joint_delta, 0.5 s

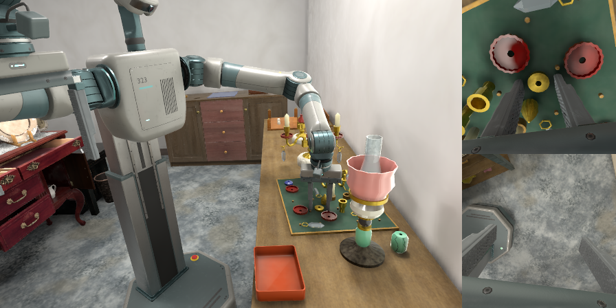R joints 106 76 -76 112 -74 115 -140, 454 -480 441, 0 0 -100, 0 -100 0, 128. L joints 78 33 -105 86 79 -74 -11, 625 235 23, -4 11 -99, -93 -38 0, 47. Torso joints 789. Base. Camera 928 -608 594, -59 72 -37, 79 60 -9

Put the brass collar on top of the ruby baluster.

L515506505518508484507453 B500500500
